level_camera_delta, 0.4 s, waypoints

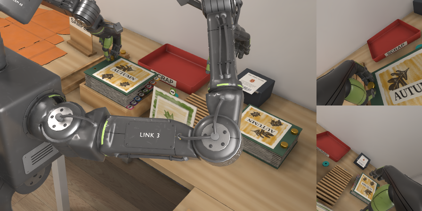R 202 528 881, -1 100 1, 60 0 80, 96, tips 15 -12 123, 21 106 124, 4 106 125, -13 107 122, -28 104 102. L -113 719 1180, 0 100 -1, -49 0 -87, 12, tips 15 -34 124, 23 -60 125, 5 -61 125, -10 -43 56, -22 -41 51. Base. Camera 1632, 4 62 79, 100 -7 0

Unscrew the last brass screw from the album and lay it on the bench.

R500500500t500500500 L500500501500400501488t502486496i499507497m501507497r500500500l500500500 B500500500
